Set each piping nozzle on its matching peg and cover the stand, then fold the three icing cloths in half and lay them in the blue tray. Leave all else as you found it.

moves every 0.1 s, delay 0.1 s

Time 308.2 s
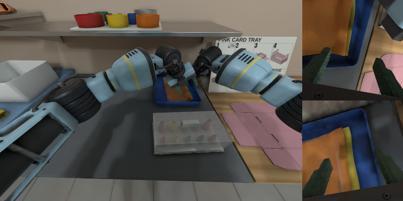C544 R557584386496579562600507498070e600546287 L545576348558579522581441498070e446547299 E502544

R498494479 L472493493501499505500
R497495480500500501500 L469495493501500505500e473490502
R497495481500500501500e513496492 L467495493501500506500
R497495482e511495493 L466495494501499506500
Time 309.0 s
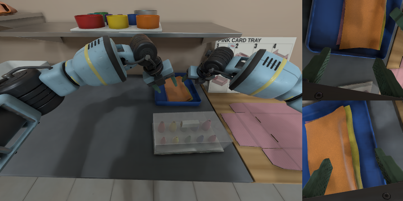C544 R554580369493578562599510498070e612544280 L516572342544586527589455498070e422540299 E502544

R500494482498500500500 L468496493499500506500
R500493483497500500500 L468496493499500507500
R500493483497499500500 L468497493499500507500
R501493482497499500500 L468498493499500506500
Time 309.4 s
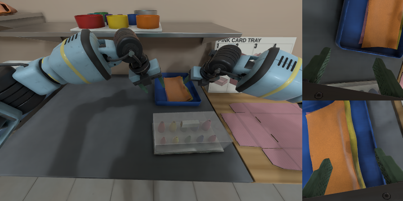C544 R554577361493581559599510498070e615543278 L502571339535590526593464498070e412538296 E502544

R501494482497500500500 L467497493499500506500
R501494483497500500500 L468497493499501506500
R501494484497500500500 L468498493499501506500
R502493484497500500500 L467498493499500506500
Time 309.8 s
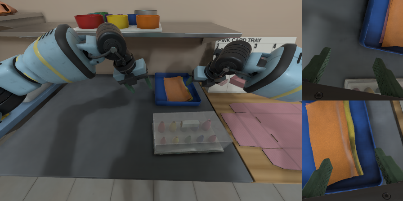C544 R555574353493583555599510498070e618541275 L487570336527593525596472498070e403536293 E502544

R502493483497499500500 L467498493499500507500
R502493484497499500500 L468498493498500506500
R503494484496500499500 L468498492498500506500
R504494485495500499500e505491495 L468499492498501506500
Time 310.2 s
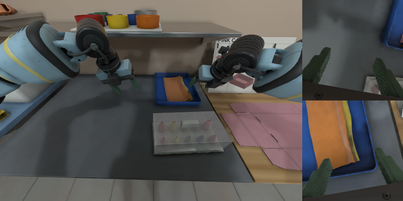C544 R556571346493585551600510498070e620540273 L473568333519595523598481498070e394535288 E502544

R507494485495500498500 L468499492497501506500e481496488
R508493485495500498500 L468498491497500505500
R508493486495499498500 L469497491498500505500
R509495487495499499500 L471500492498500505500
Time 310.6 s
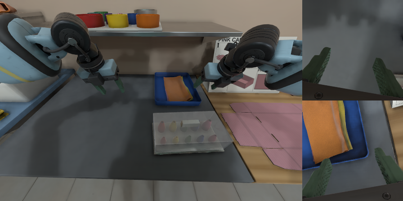C544 R559567339495589545600507498070e623535270 L459567329511597520599489498070e386533283 E502544

R508495490496500499500 L475499494498500505500
R506497492497500499500 L482499495498500504500
R504498494498500499500 L488500497
R503499497 L493500499
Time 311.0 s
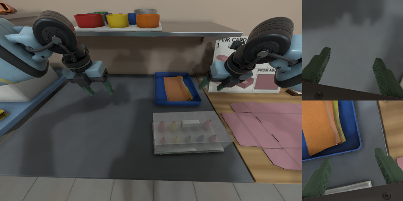C544 R562566335496591541600505498070e624534268 L450567327506598518600494498070e382533279 E502544

hold
hold
hold
hold
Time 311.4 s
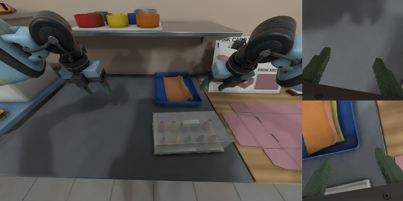C544 R562566335496591541600505498070e624534268 L449567327506598517600494498070e382533279 E502544

hold
hold
hold
hold
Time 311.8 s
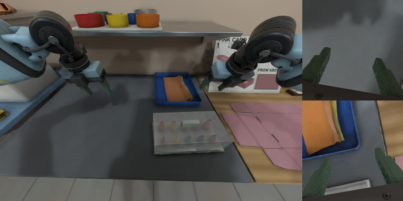C544 R562566335496591541600505498070e624534268 L449567327506598517600494498070e382533279 E502544

hold
hold
hold
hold
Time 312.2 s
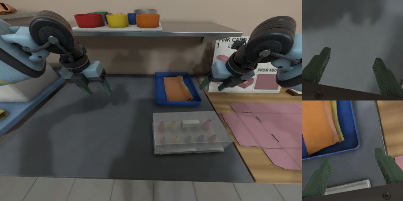C544 R562566335496591541600505498070e624534268 L449567327506598517600494498070e382533279 E502544

done
